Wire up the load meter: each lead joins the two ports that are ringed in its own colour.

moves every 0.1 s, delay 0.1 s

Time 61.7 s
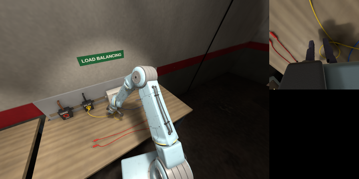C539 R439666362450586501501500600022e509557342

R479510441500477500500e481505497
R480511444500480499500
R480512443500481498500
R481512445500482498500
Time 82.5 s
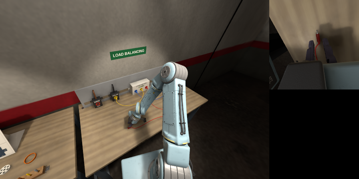C539 R488673345457589484465500594022e544555346

R499519500
R498521499501500498500
R499519500
R499515501
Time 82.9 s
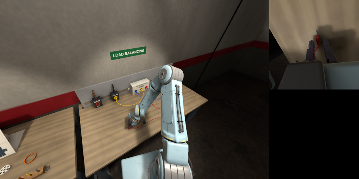C539 R488682345459590484464500593022e543563352

R500509501
R500505501
R500502501
hold
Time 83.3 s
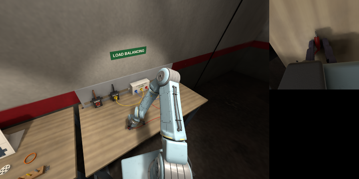C539 R488685345459590484464500593022e543566354

R500501500500500500478
hold
hold
hold
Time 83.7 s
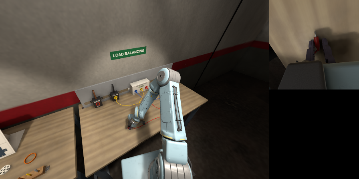C539 R487685345459590485464499593012e544566354

hold
hold
hold
hold
R500491500
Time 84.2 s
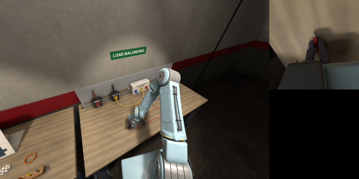C539 R488685345459590484464500593011e544566354

R498480502499501500500
R486474510500508498500
R473475520501516497500
R461480529501523496500
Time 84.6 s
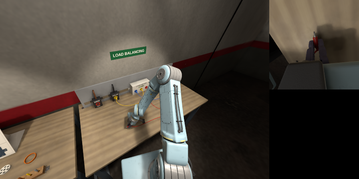C539 R483677348459591488472500596011e536556346

R454485535501528495500
R452490535500528496500
R454493534500527497500e445499483
R455495535501528498500e449504484
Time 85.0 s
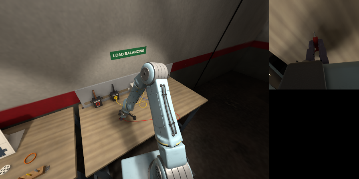C539 R464671363463593503512501599011e512552338

R453496537501529499500e446509483
R453498535501528500500e444513481
R455500534501528501500
R454502535502529502500
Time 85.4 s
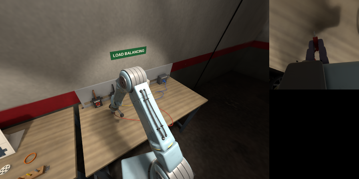C539 R444669378468593518551501586011e487557330

R452504537503530502500
R458504533504526502500
R466504526504521502500
R478503518503514501500
